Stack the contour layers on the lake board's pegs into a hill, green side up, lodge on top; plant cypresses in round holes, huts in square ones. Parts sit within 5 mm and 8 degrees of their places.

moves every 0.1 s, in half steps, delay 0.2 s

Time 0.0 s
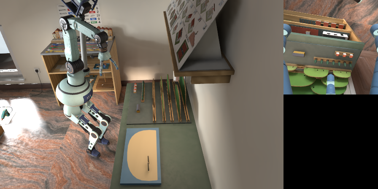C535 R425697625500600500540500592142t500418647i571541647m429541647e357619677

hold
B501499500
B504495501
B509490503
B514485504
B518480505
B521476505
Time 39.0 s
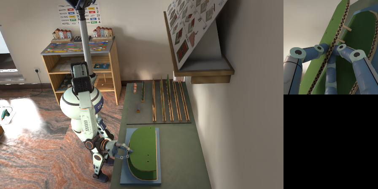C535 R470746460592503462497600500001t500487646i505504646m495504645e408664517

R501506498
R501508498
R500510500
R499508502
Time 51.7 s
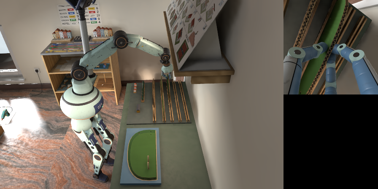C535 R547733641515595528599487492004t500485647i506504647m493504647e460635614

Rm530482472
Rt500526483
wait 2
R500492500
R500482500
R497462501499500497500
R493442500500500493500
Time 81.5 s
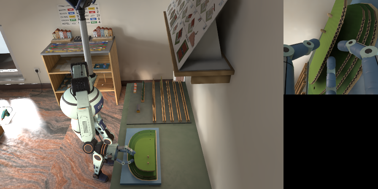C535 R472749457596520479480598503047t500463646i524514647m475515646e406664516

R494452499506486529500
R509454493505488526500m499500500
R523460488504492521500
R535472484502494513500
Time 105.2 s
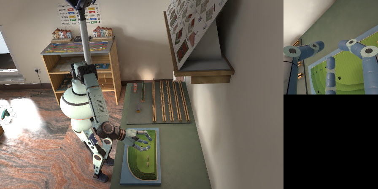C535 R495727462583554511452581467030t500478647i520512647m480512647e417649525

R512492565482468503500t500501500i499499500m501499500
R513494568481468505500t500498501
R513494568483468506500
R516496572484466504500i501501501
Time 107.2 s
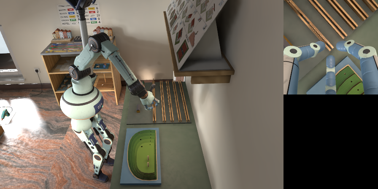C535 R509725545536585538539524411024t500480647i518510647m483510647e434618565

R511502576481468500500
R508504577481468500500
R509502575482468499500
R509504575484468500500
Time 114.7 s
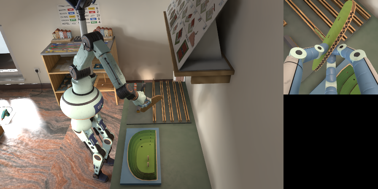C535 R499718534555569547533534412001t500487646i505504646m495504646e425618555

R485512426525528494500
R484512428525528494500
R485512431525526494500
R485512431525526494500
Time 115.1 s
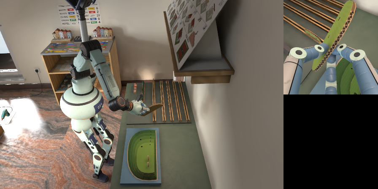C535 R496720520566559547518548414001t500487646i505504646m495504646e423624546

R486514429525528494500
R485514431525528494500
R484514433525528494500
R486514434523526493500
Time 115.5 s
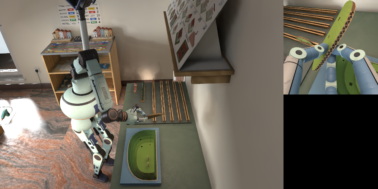C535 R493722505577547543504564423001t500487646i505504646m495504646e419633536

R484514433523526493500
R485516435526528492500
R484516437526528492500
R484518437526528492500
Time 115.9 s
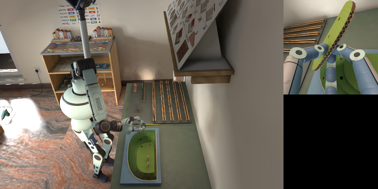C535 R490725489587536534493577437001t500487646i505504646m495504646e415642528

R486518441523526493500
R487518443523526493500
R488520446526528492500
R488524446526528492500
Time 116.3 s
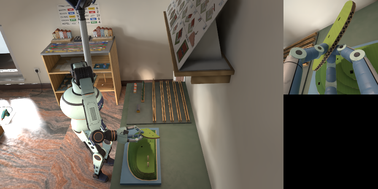C535 R486728475595525521487588455001t500487646i505504646m495504646e412652522

R487524451524526491500
R489526456526526492500
R492528463526526492500
R493528468523524493500
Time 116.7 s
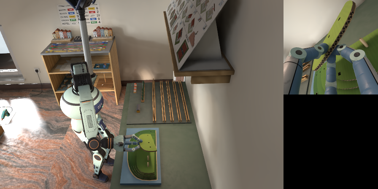C535 R484733463599516506486596476001t500487646i505504646m495504646e409660518

R494524478517518494500
R497516489511512497500
R500508496505506499500
hold
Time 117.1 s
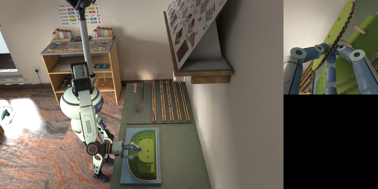C535 R482738456599511492489599495001t500487646i505504646m495504646e409666516

R500500500
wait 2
R500508500502500501500
R502518501504498500500
R502518501
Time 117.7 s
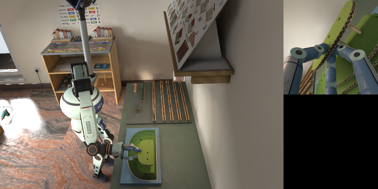C535 R482739455599510490489599497001t500487646i505504646m495504646e409666516

R501516498
R501510498
R500506500
R499506502
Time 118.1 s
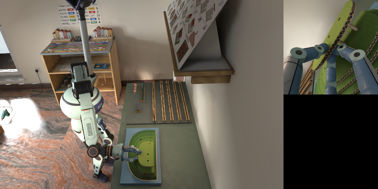C535 R482743455599511491489599499001t500487646i505504646m495504646e409670516

R499506502
R500506500
R501504498
R500504500
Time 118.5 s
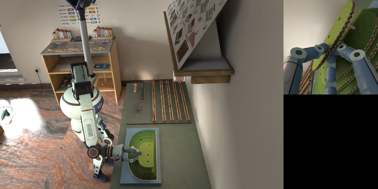C535 R482744455599511491489599499001t500487646i505504646m495504646e409671516

R499504502
R499504502
R500506500
R501506498
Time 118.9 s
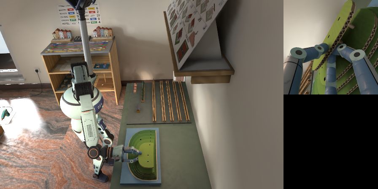C535 R482745455599511491489599499001t500487646i505504646m495504646e409672515

R501506498
R500504500
R500504500
R500504500
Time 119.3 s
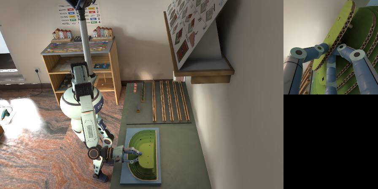C535 R482747455599511491489599499001t500487646i505504646m495504646e409673515

hold
hold
hold
R500500500502500501500
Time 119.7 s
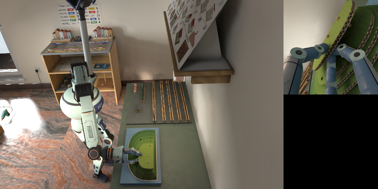C535 R482747455599511491489599499001t500487646i505504646m495504646e409674515

Rt500521488i477486481m525485480
R500498500501500503500t500507497i491495495m509494495
R499498502500500504500t500499500i501500500m499500500
R496496500500498507500t500497500i502501500m497501500
R493496500501498510500t500496499i504502499m496502499
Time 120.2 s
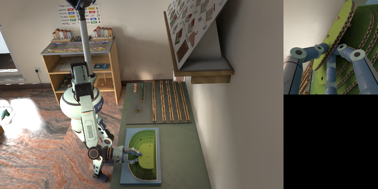C535 R482747455599512491488599500003t500486647i506504646m495505647e409673515

R481494500502500513500t500484499i516508499m483509499
R471492502501500517500t500474499i530516499m470516498
R471484502501500522500t500473500i533518499m466518498
R476474502504498525500t500484500i521512500m479511500
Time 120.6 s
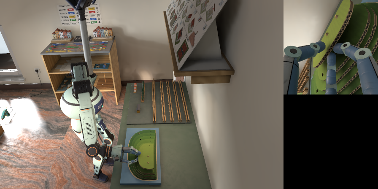C535 R479746455598521492479598501023t500476646i515509646m486510646e408668516

R487460502504498528500i508505501m491504501
R499452497503498527500t500499500m499500501
R513458494501498522500i499499501
R521472489503500515500i499499500
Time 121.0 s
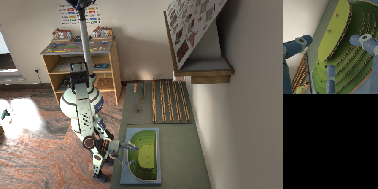C535 R475739455591541493459591503076t500455646i540523647m460523646e407652520

R527482486501500510500
R530488485
R530494485501500503500
R531496483
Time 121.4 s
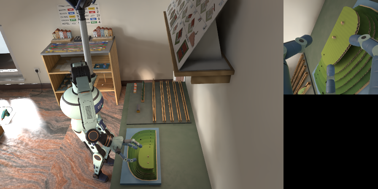C535 R480734453588548494452588503075t500455646i539523647m460523646e409649522

R531494483501500503500
R531494483
R530498485
R529504490499500502500
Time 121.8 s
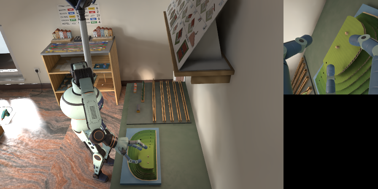C535 R486733449587550494451587504075t500455646i539523647m460523646e412652522

R530508492
R528516496
R523524497
R515530497
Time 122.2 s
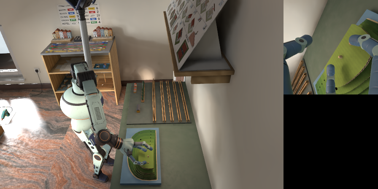C535 R493735447586551495450586503075t500455646i539523647m460523646e415657521

R507534500
R502532501
R500524500
R500518500
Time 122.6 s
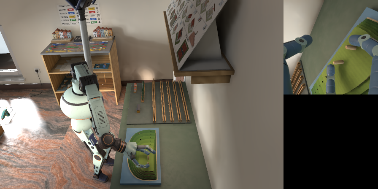C535 R496741447586550495450586503074t500455646i539522647m460523646e417664520

R500510500
hold
hold
R497488501
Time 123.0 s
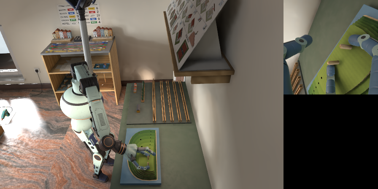C535 R496744447586550494450586503074t500455646i539521646m460523646e417666520

R495474501i500502500
R492458502500498500500i500501500
R490446508496494502500t500506500i495497500m505497500
R492446521491486504500t500512500i490494500m510494500
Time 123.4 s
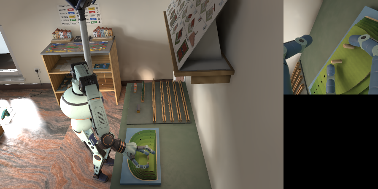C535 R495741447586550494450586503074t500455646i539523647m460523646e417664520

R497450533486476504500t500512500i490494500m510494500
R501462545484472504500t500512500i490494500m510494500
R505472554483470506500t500512500i490494500m510494500
R509476563482468508500t500512500i490494500m510495500
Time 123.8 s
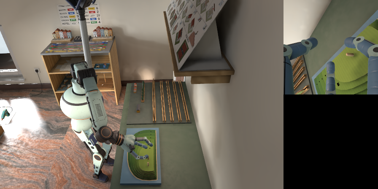C535 R494729452585552501448585490053t500466646i530518647m469518646e416654523

R512480570482466508500t500505500i496497500m509495500
R514484575483466506500t500504500i495497500m504498500
R514488578483466506500t500501500i499499500
R516490584484468507500t500507498i491495497m507496497
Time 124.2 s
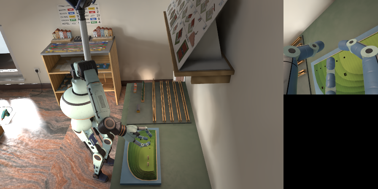C535 R496725467581557513449579465031t500478647i521512647m480512647e418645528

R516490586484468507500t500501500i499499500m501500500
R516492586483466506500t500507497i491495496m509495496
R515494588483466506500t500498501i502501501m499501501
R517496589484466507500
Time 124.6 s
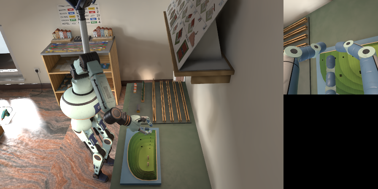C535 R500722488572564525459569441021t500482646i516509646m484510645e422633537

R518496592484466507500t500496502
R517498594484468507500
R517498594484468504500
R517498594484466504500
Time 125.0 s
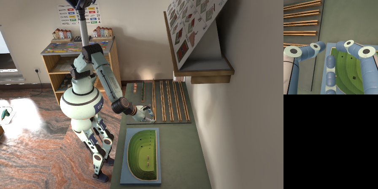C535 R503722506563571532471560426023t500480647i517510646m483510646e425627544

R516498595483466506500
R516500598483466506500
R515500597484468504500
R515500597485468503500
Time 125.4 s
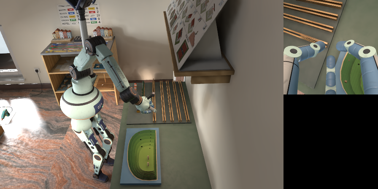C535 R506722528552577537489548413024t500480647i518510646m483510646e429620555

R514500599485466503500
R514500599484466504500
R514502599484466504500
R514502599483468501500
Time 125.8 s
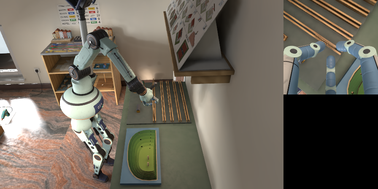C535 R509722549540583538511537408024t500480647i518510646m483510646e431615567

R513502600483468501500
R509502598485468503500
R511504599484466500500
R511504599484466500500
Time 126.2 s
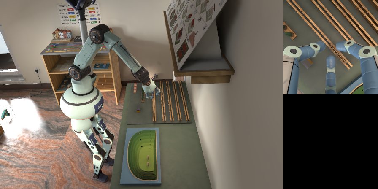C535 R512723571529589535534525409024t500480647i518510646m483510646e434611578

R508506597484468500500
R508506597485468498500
R508506597485468498500
R506508599485466498500
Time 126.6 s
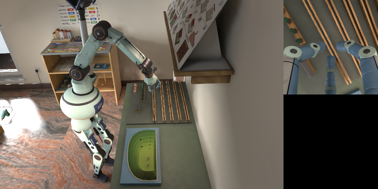C535 R514724593521593530556513418024t500480647i518510646m483510646e435610590

R505508594485466498500
R505510594483468497500
R503512593484468495500
R503514590484466495500
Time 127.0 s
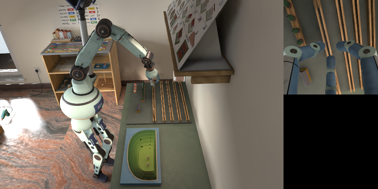C535 R515726614516596522575503434024t500480647i518510646m483510646e438610600

R502516587484466495500
R501518584484468495500
R502522580484468495500
R501524573484466495500
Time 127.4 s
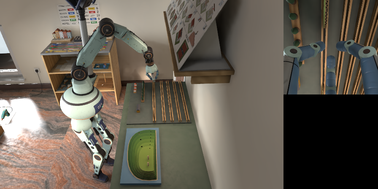C535 R516730636514598513590492458024t500480647i518510646m483510646e441613614

R501528566484468495500
R500530556484470495500
R500532547484472495500
R500528532489478496500
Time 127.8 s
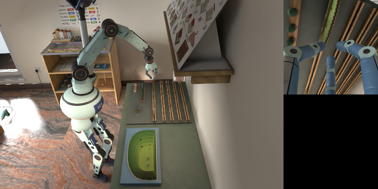C535 R516735649515599505597486480024t500480647i518510646m483510646e443617622

R499518518493486496500
R499508506
R499502502500498500500
R500500500
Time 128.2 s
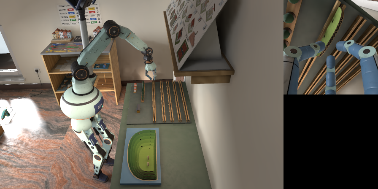C535 R516740655518598499598482495024t500480647i518510646m483510646e445621628

hold
hold
R503508499
R505518499
R505528499
